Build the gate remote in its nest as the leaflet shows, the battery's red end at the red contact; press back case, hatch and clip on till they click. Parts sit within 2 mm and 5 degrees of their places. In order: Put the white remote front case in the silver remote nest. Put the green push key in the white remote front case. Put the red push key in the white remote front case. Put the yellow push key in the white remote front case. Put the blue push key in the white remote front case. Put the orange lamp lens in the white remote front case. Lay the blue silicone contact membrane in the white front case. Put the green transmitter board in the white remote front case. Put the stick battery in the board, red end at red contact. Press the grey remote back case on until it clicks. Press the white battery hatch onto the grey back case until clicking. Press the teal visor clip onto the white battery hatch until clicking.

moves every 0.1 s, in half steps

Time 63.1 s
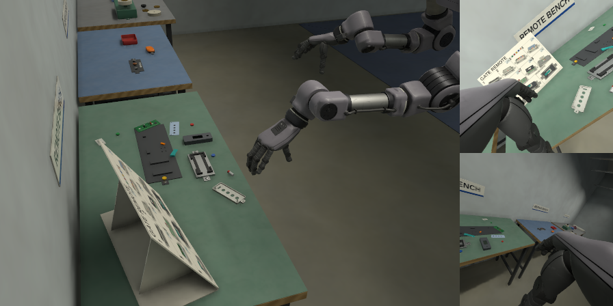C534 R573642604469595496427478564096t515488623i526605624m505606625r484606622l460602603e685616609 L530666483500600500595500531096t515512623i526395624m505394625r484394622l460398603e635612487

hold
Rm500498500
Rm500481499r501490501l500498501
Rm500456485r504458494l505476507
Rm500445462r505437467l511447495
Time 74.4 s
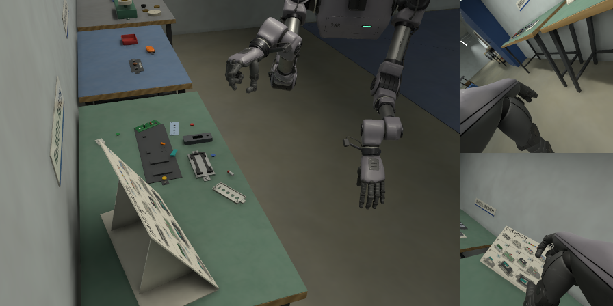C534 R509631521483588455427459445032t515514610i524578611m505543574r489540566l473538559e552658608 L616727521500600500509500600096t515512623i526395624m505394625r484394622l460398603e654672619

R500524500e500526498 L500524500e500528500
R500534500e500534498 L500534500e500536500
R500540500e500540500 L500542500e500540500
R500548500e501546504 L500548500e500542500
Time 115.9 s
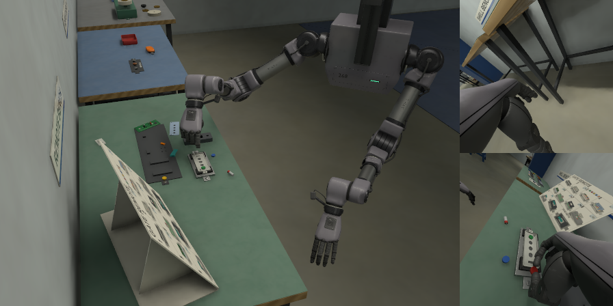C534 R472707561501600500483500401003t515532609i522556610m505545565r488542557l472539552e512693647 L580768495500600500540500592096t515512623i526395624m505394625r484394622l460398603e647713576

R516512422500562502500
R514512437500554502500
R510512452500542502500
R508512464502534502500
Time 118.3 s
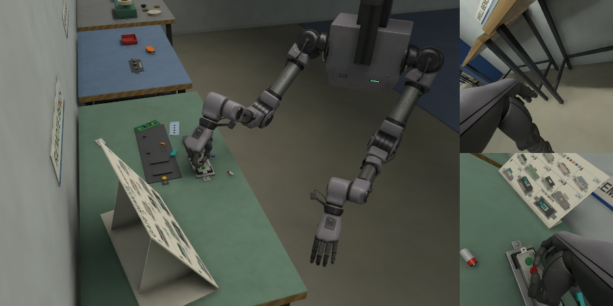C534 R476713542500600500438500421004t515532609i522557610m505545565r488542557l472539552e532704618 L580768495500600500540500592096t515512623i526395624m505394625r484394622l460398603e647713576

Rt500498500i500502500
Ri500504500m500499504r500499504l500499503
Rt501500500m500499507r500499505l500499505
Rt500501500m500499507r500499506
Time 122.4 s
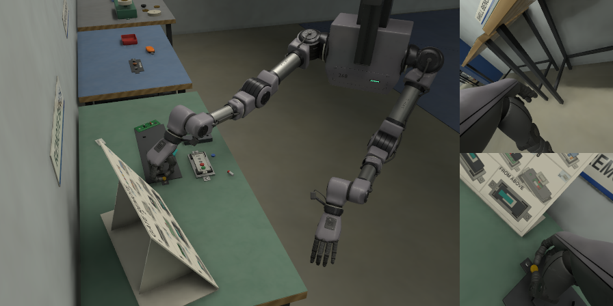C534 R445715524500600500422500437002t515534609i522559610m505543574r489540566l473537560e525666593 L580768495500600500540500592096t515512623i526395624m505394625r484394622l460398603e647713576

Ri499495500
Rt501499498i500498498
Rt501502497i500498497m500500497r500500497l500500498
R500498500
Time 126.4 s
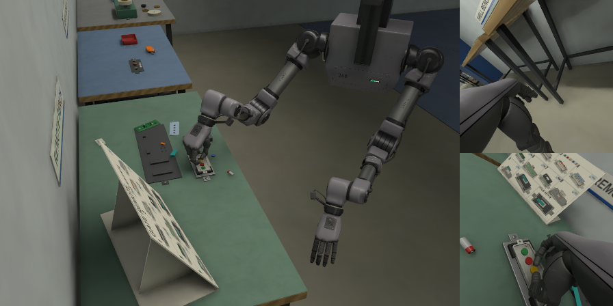C534 R475713547501600500438500422003t515533608i522557610m505545564r488542558l472539552e529704624 L580768495500600500540500592096t515512623i526395624m505394625r484394622l460398603e647713576

Rt501502499i500498498
Rt500501500i500499500
Rt500499500i500501500
hold
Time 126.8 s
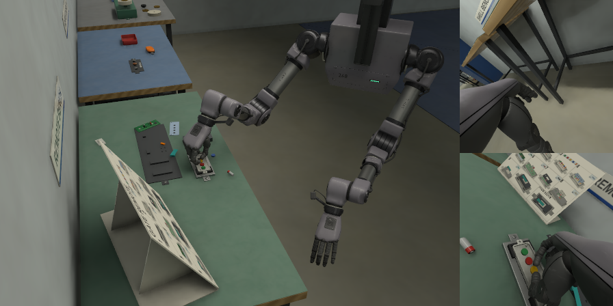C534 R475713547501600500438500422003t515533608i522558610m505545564r488542558l472539552e529704624 L580768495500600500540500592096t515512623i526395624m505394625r484394622l460398603e647713576

Rt500498500i500502500
Ri500503500m500499504r500499503l500499503
Rt501500500m500500506r500499505l500499505
Rm500500506r500499506
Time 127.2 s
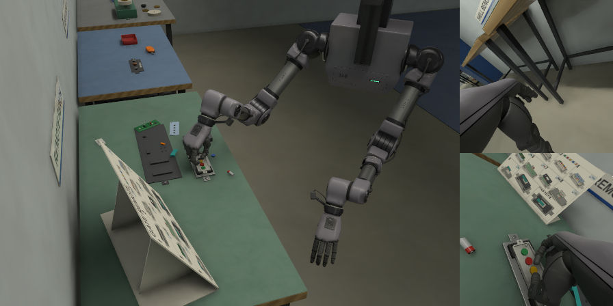C534 R475713547501600500438500422006t515532608i522561610m505544569r489541561l473538556e529704624 L580768495500600500540500592096t515512623i526395624m505394625r484394622l460398603e647713576

R500498500m500500505r500499505l500499504
R500494500m500499504l500499503
R500490500r500500502
R500486500r500500501
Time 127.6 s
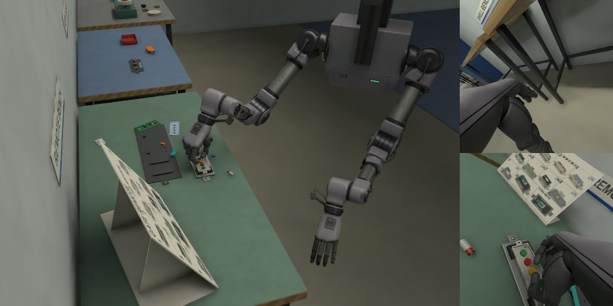C534 R475711547501600500438500422005t516532608i522561610m505543574r489540565l473537559e529704624 L580768495500600500540500592096t515512623i526395624m505394625r484394622l460398603e647713576

R500482500
R500478500
R505476507500494500500
R515476518500486500500
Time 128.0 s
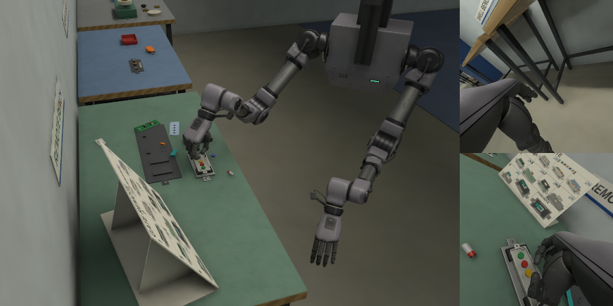C534 R475707548501600500440500420005t516532608i522561610m505543574r489540566l473537559e528703623 L580768494500600500540500592096t515512623i526395624m505394625r484394622l460398603e647713576

R524484535500480500500
R534496547500474500500
R536508547500472500500
R533516539500474500500
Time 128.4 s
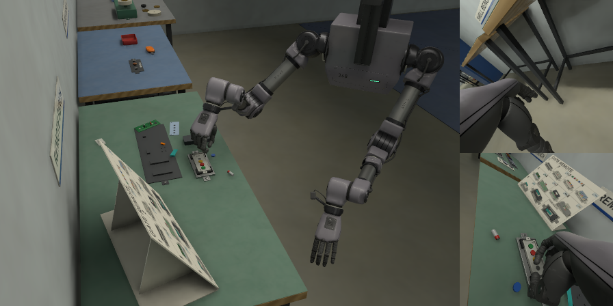C534 R482706557499600500456500410005t516532608i522561610m505543574r489540566l473537559e523703637 L580768495500600500540500592096t515512623i526395624m505394625r484394622l460398603e647713576

R523520529500480498500
R513520516500486498500
R508516509
hold
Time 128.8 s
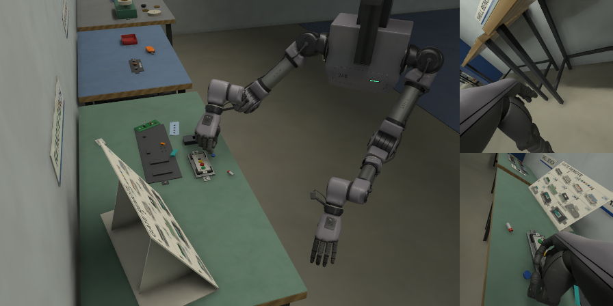C534 R485710560500600500464500407005t516532608i522561610m505543574r489540566l473537559e521703647 L580768495500600500540500592096t515512623i526395624m505394625r484394622l460398603e647713576

hold
hold
R498500500
R498508500t500497500i501503500
R500522502t500495500i501505500
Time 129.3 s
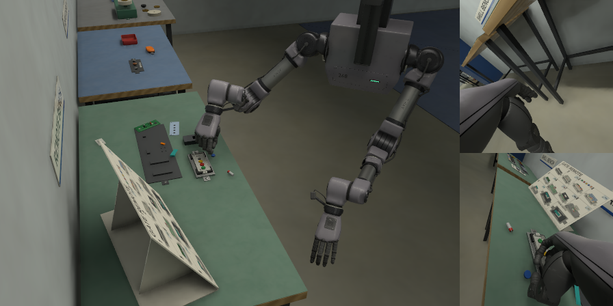C534 R485711560500600500464500407006t516532608i522561610m505543574r489540566l473537559e521703648 L580768495500600500540500592096t515512623i526395624m505394625r484394622l460398603e647713576

R502526502500498500500
R500522500
R500516500
R500510500
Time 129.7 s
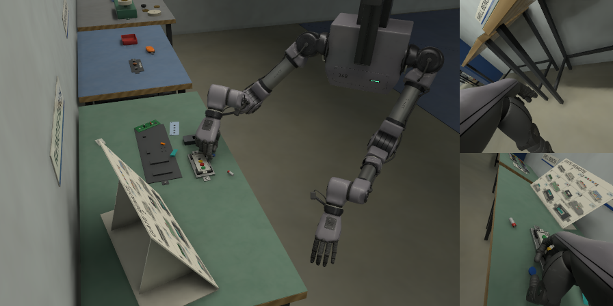C534 R485715560500600500465500406012t516527608i523566610m505543574r489540566l473537559e522705649 L580768495500600500540500592096t515512623i526395624m505394625r484394622l460398603e647713576

R500506500
hold
hold
hold
Rt500505500i500496500
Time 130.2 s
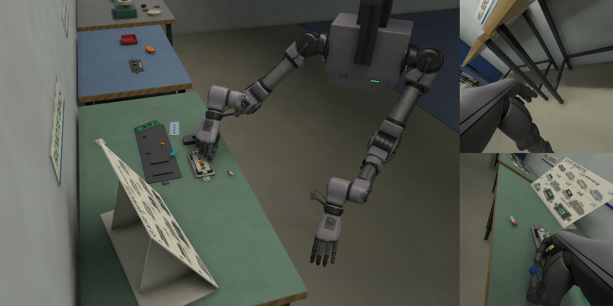C534 R485716560500600500465500406012t516527608i523566610m505543574r489540566l473537559e522705649 L580768495500600500540500592096t515512623i526395624m505394625r484394622l460398603e647713576

Rt500506500i500495500
Ri500495500
Ri500495500
Ri500495500
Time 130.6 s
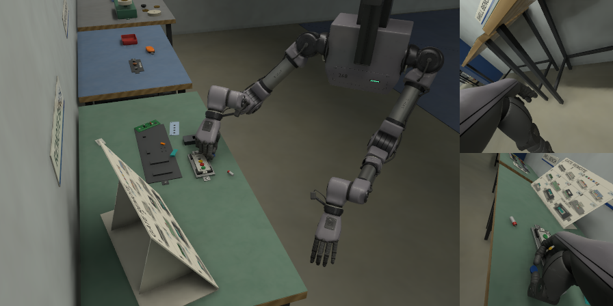C534 R485716560500600500465500406003t516533608i522559610m505543574r489540566l473537559e522705649 L580768495500600500540500592096t515512623i526395624m505394625r484394622l460398603e647713576

Rt500501500i500495500
Rt500503500
Rt500501499i500498499
Rt501503497i500496497m500500497r500500497l500500498
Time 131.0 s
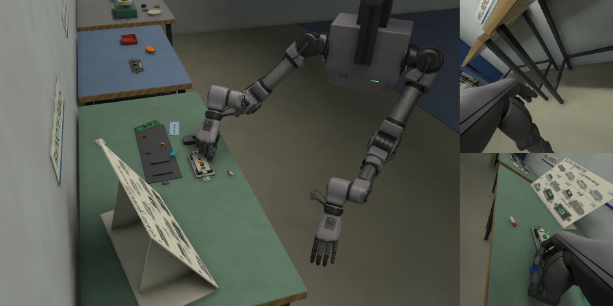C534 R485716560500600500465500406002t515533609i522557610m505543574r489540566l473537559e522705649 L580768495500600500540500592096t515512623i526395624m505394625r484394622l460398603e647713576

R500502500
R500498500t501506498i500495498m500500497r500500497l500500497
R500490500m500500497r500500497
R500484500m500500497l500500498
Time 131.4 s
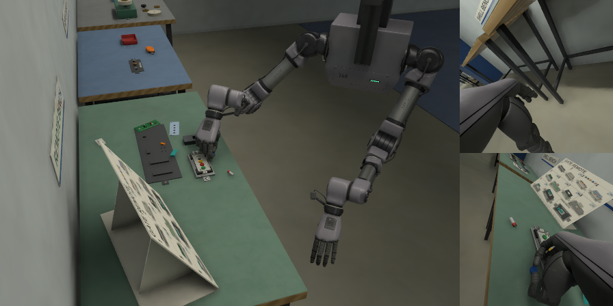C534 R485715560500600500465500406002t516533609i522557610m505543569r489540561l473537556e522705649 L580768495500600500540500592096t515512623i526395624m505394625r484394622l460398603e647713576

R500482500m500500497r500500497l500500498
R500480500
R500478500t501505498m500500497r500501498l500501498
R500482500
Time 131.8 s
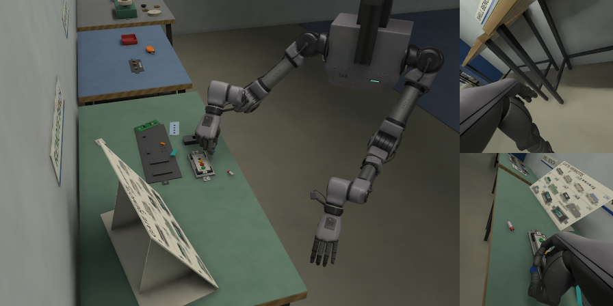C534 R485711560500600500465500406002t515533609i522557611m505543566r488541559l473538554e521703648 L580768495500600500540500592096t515512623i526395624m505394625r484394622l460398603e647713576

hold
Rm500501499r500501499l500501499
hold
hold
R493488495500508500500
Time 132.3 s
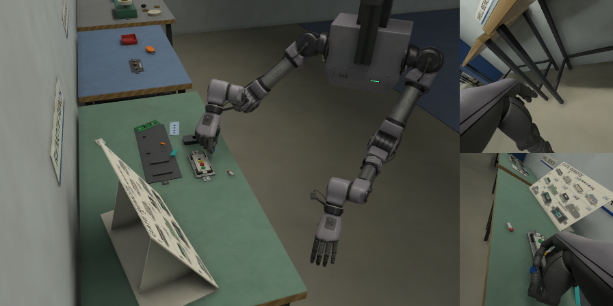C534 R485710560500600500464500407003t515533609i522557611m505544565r488542558l473539553e520703648 L580768495500600500540500592096t515512623i526395624m505394625r484394622l460398603e647713576

R482476487500514500500
R467478475500522500500
R456488467500528500500
R458504468500528500500
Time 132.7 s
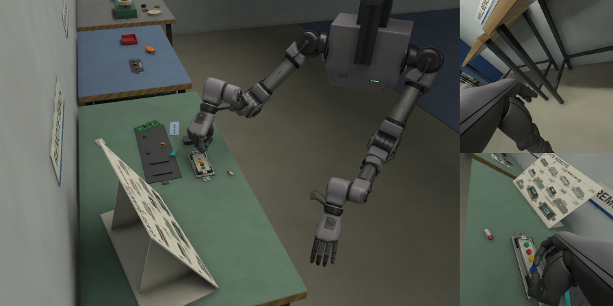C534 R477706555501600500448500414003t515533609i522557611m505544565r488542558l473539552e522702637 L580768495500600500540500592096t515512623i526395624m505394625r484394622l460398603e647713576

R465518473500526500500
R477526484500520502500
R487524492502512502500
R495514497
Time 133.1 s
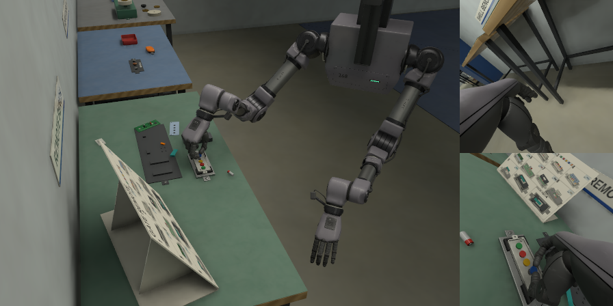C534 R473711552501600501438501421003t515533609i522557611m505544565r488542558l473539552e526703629 L580768495500600500540500592096t515512623i526395624m505394625r484394622l460398603e647713576

hold
hold
hold
R500504500
R498508500498500500500
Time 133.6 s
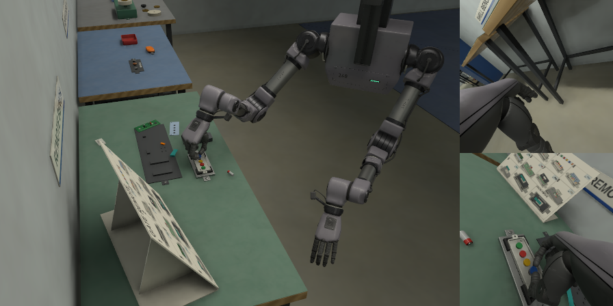C534 R473711551501600501438501421003t515533609i522557611m505544565r488542558l473539552e526704629 L580768495500600500540500592096t515512623i526395624m505394625r484394622l460398603e647713576

R498510500
R500508500
R500506500
hold
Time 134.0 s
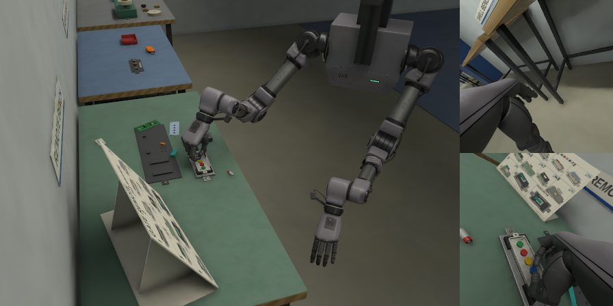C534 R473713551500600500438500421003t515533609i522557611m505544565r488542558l473539552e526704630 L580768495500600500540500592096t515512623i526395624m505394625r484394622l460398603e647713576

R500500500
hold
hold
Rt501504498i500496497
Rt500501499i500499499
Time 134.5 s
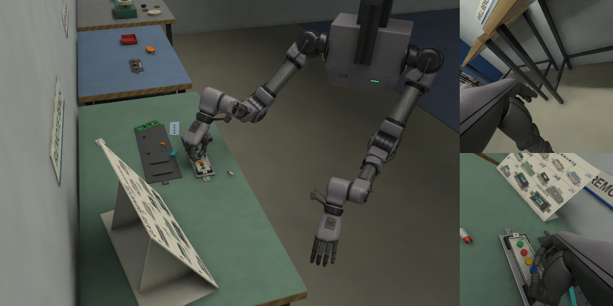C534 R473713551500600500438500421003t516533609i522557610m505544565r488542558l473539552e526704630 L580768495500600500540500592096t515512623i526395624m505394625r484394622l460398603e647713576

Rt500499500i500501500
hold
Rt500499500i500502500
Rt500498500i500504500m500499504r500499503l500499503
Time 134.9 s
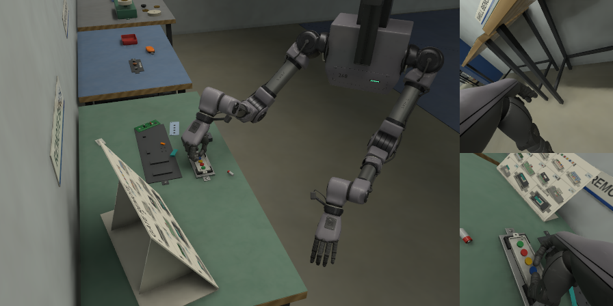C534 R473713551500600500438500421004t515532609i522558610m505544565r488542558l473539553e526704630 L580768495500600500540500592096t515512623i526395624m505394625r484394622l460398603e647713576

Rt500499500m500500506r500499505l500499504
Rt500501500m500499507r500499506l500499505
Rt500501500m500500505r500499505l500499504
R500496500m500500504
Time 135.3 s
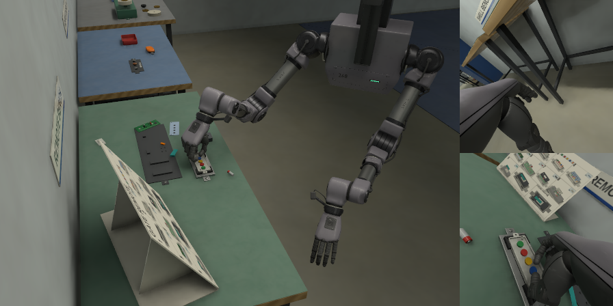C534 R473713551500600500438500421005t515532609i522561610m505543572r489540565l473537558e526704630 L580768495500600500540500592096t515512623i526395624m505394625r484394622l460398603e647713576

R500492500r500500502
R500486500l500500501
R500484500
R500480500
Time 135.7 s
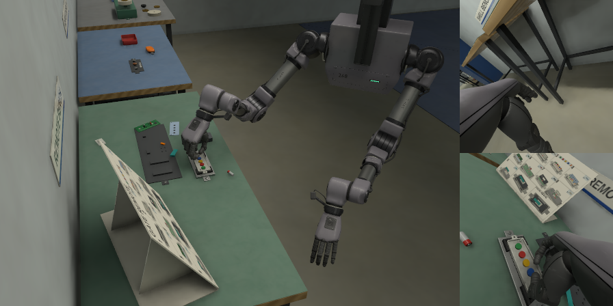C534 R473710551500600500438500421006t515532609i522561610m505544574r489540566l473537559e526703629 L580768495500600500540500592096t515512623i526395624m505394625r484394622l460398603e647713576

R498478502500502500500
R491480508497510505500
R482486515493522509500
R476492524485534517500
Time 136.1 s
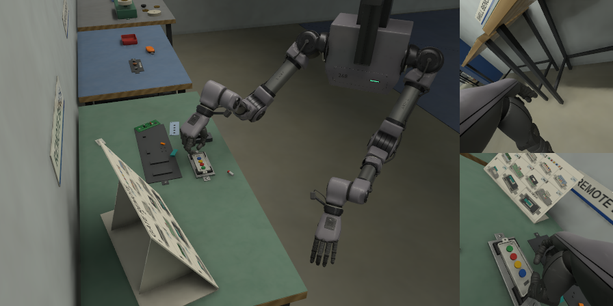C534 R470706553496600496430494429006t515532609i522561610m505544574r489540566l473537560e525703630 L580768495500600500540500592096t515512623i526395624m505394625r484394622l460398603e647713576

R472494529476542524500
R465498534470550527500
R460498539466556526500
R452500542464558518500
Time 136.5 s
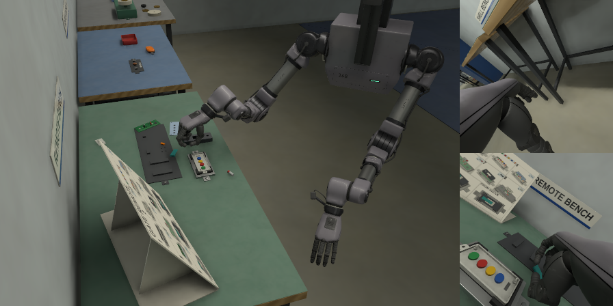C534 R461705561473594480413467464006t515532609i522561610m505544574r489540566l473537560e529709640 L580768495500600500540500592096t515512623i526395624m505394625r484394622l460398603e647713576

R444500544467562509500
R438502545477564494500
R438504543486564478500
R437504539498562466500
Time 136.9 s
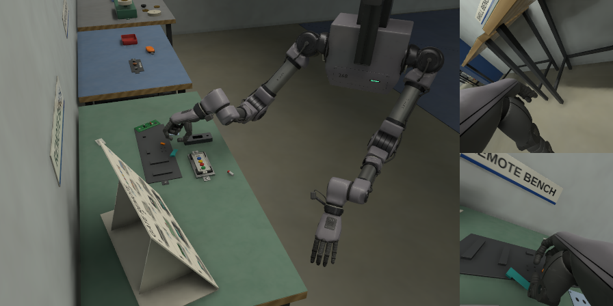C534 R448706570471593479404473512006t515532609i522561610m505544574r489540566l473537560e527707639 L580768495500600500540500592096t515512623i526395624m505394625r484394622l460398603e647713576

R445504533508556460500
R454506528512552462500
R465508522515544467500
R472510517515538471500
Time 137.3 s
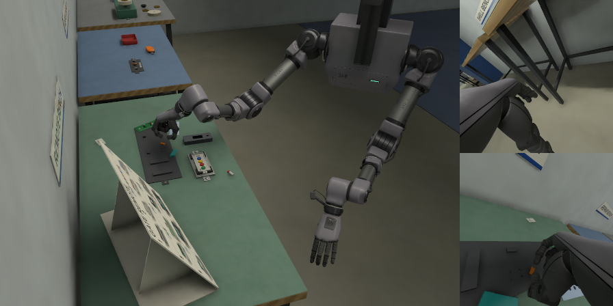C534 R440707576492599494411495544006t515532609i522561610m505544574r489540566l473537560e521695623 L580768495500600500540500592096t515512623i526395624m505394625r484394622l460398603e647713576

R480510511513530478500
R484508511508520489500
R487510510505512495500
R495508507504506497500
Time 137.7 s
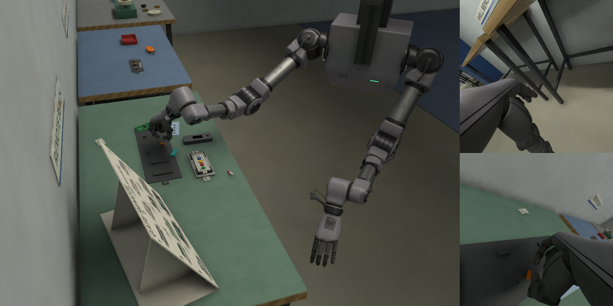C534 R436709579500600500417500556006t515532609i522561610m505544574r489540566l473537560e519686614 L580768495500600500540500592096t515512623i526395624m505394625r484394622l460398603e647713576

hold
hold
hold
R498514498t500499500i500501500
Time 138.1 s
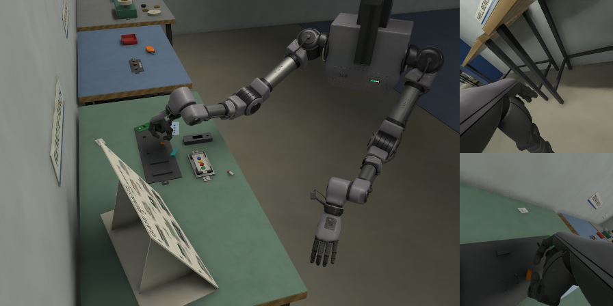C534 R436710579500600500417500556006t515532609i522561610m505544574r489540566l473537560e519686613 L580768495500600500540500592096t515512623i526395624m505394625r484394622l460398603e647713576

R498524498t500495500i500505500
R500526498
R502518500
R500512500
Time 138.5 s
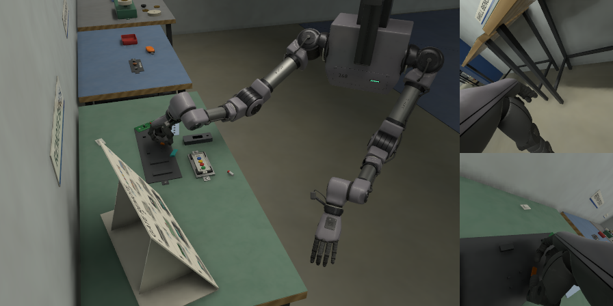C534 R436715579500600501417500556013t515527609i523566610m505544574r489540566l473537560e519687614 L580768495500600500540500592096t515512623i526395624m505394625r484394622l460398603e647713576

R500508500i500500499
hold
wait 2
Rt500502500i500499500
Rt500505500i499495500
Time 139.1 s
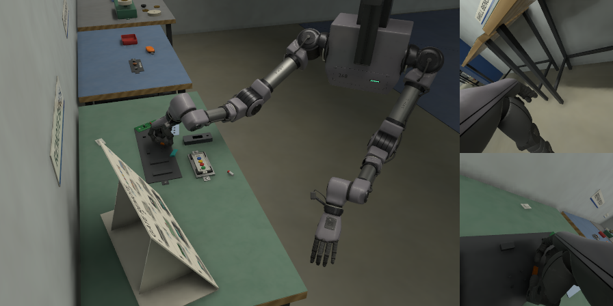C534 R436715578500600500417500556012t515528609i523565609m505544574r489540566l473537560e520688614 L580768495500600500540500592096t515512623i526395624m505394625r484394622l460398603e647713576

hold
Ri500495500
Rt500502500i499495500
Ri499495500
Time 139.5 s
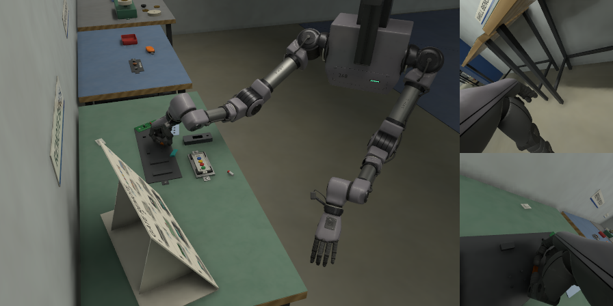C534 R436715579500600500417500556004t515532609i522559610m505544574r489540566l473537560e520688614 L580768495500600500540500592096t515512623i526395624m505394625r484394622l460398603e647713576

Rt500502500i500495500
Rt500500499i500499499
Rt501503498i500497498m500500498r500500498l500501498
Ri500497497m500500497r500500497l500500497
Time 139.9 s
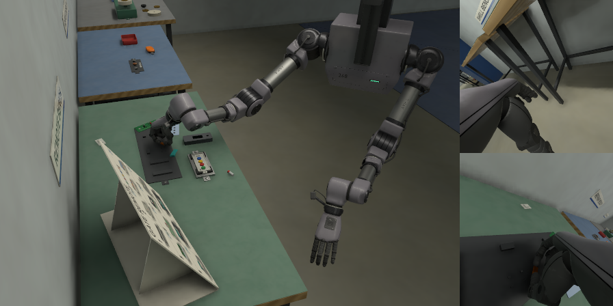C534 R436715579500600500417500556004t515531609i522558610m505544573r489540565l473538558e519688614 L580768495500600500540500592096t515512623i526395624m505394625r484394622l460398603e647713576

R500500500t501505498i500495498m500500497
R500494500m500500497r500500497l500500498
R500486500m500500497r500500497l500500498
R500482500m500500497l500500498
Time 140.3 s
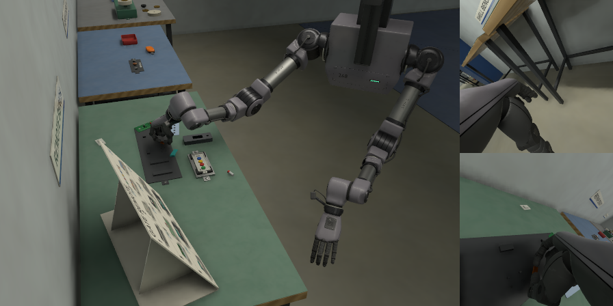C534 R436713579500600500417500556004t515531609i522557610m505544569r489540561l473538555e519687614 L580768495500600500540500592096t515512623i526395624m505394625r484394622l460398603e647713576

R500480500m500500497r500500497l500500498
R500480500
R498480500m500500497r500501498l500501498
R500486500
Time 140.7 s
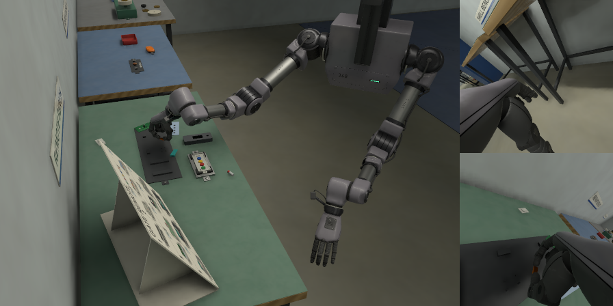C534 R436709579500600500417500556004t515531609i522557610m505544566r488541558l473538553e519686613 L580768495500600500540500592096t515512623i526395624m505394625r484394622l460398603e647713576

R500494500
hold
Rm500501499r500501499l500501499
R502500500498498500500
R511496494495494505500
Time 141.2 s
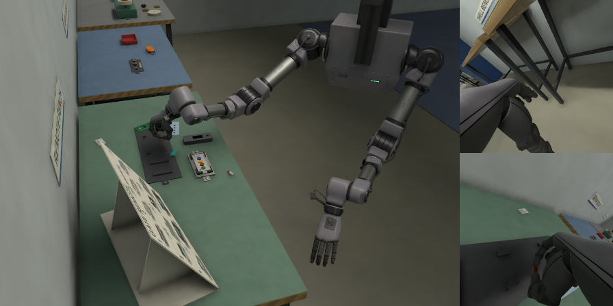C534 R436709578500600500417500556005t515531609i522557610m505544564r488542557l472539552e518686613 L580768495500600500540500592096t515512623i526395624m505394625r484394622l460398603e647713576

R524492486492488513500
R539492479488478524500
R552494473483470533500
R569496464482462537500
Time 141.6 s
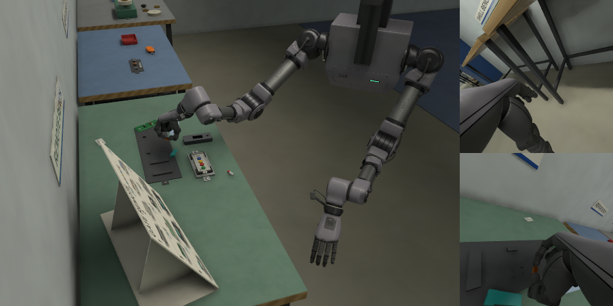C534 R443707574484598490411490544005t515531609i522557610m505545564r488542557l472539552e523698623 L580768495500600500540500592096t515512623i526395624m505394625r484394622l460398603e647713576

R584498454486454537500
R585502449501452518500
R580504446517452495500
R561504451525460480500
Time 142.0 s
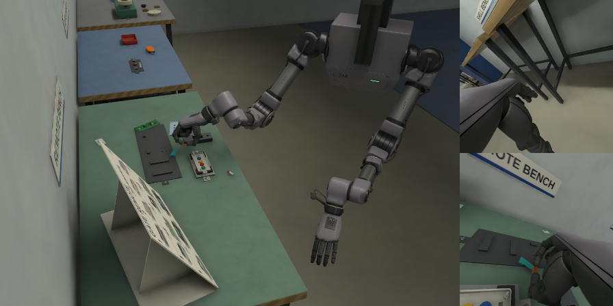C534 R461707564476596483403478512005t515531609i522557610m505545564r488542557l472539552e534710628 L581768495500600500540500592096t515512623i526395624m505394625r484394622l460398603e647713576

R546506460526466473500
R534510470522474474500
R525510480516480477500
R520512487510486484500
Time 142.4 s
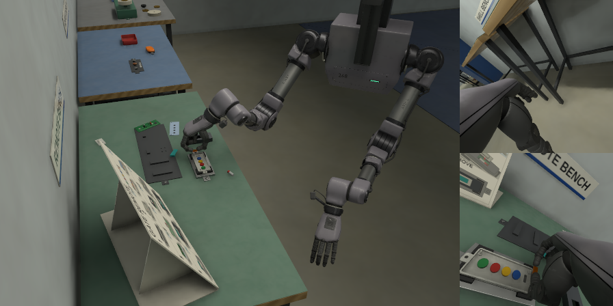C534 R470709557496600495401495489005t515531609i522557610m505545564r488542557l472539552e536706618 L580768495500600500540500592096t515512623i526395624m505394625r484394622l460398603e647713576

R514510489505490491500
R509508494
hold
hold
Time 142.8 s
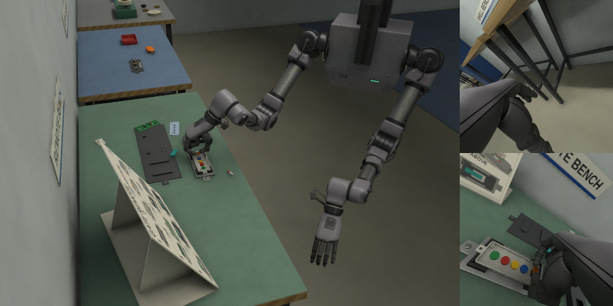C534 R472711556500600498401499484005t515531609i522557610m505545564r488542557l472539552e536706617 L580768495500600500540500592096t515512623i526395624m505394625r484394622l460398603e647713576

hold
R500504500
R500510500498498502500
R500512500
R500510500500500500500
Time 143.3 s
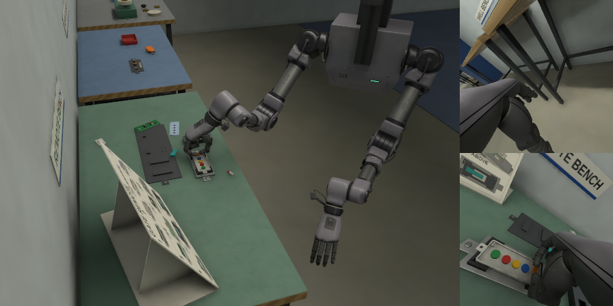C534 R472712556499600497401498484005t515531609i522557610m505545564r488542557l472539552e537707618 L580768495500600500540500592096t515512623i526395624m505394625r484394622l460398603e647713576

hold
hold
R500500500
hold
Rt501504499i500496498
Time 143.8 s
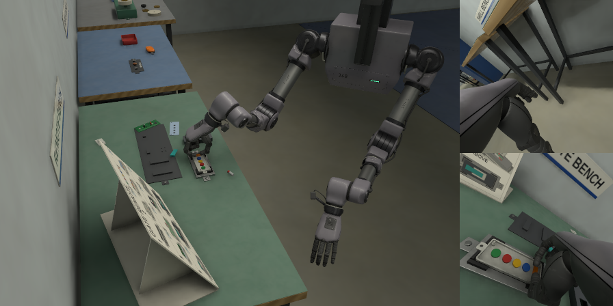C534 R472713556499600497401499484005t515531609i522557610m505545564r488542557l472539552e537707618 L580768495500600500540500592096t515512623i526395624m505394625r484394622l460398603e647713576

Rt500501499i500499499
Rt500499500i500501500
R500496500
R500492500t500498500i500502500
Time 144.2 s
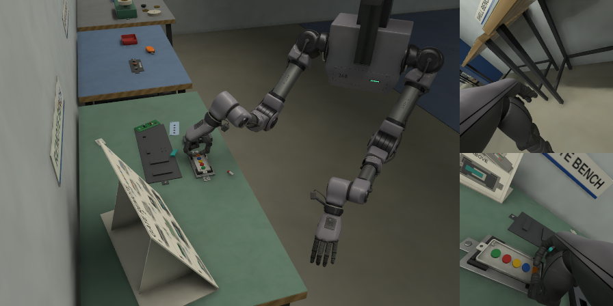C534 R472712556499600497401499484006t515531609i522558610m505545564r488542557l472539552e537707618 L580768495500600500540500592096t515512623i526395624m505394625r484394622l460398603e647713576

R500486500t501500500i500503500m500499504r500499504l500499503
R500482500t500502500m500500506r500499505l500499505
R500480500i500501500m500500506r500499505l500498505
R498480502500500502500m500500506r500499505l500499504
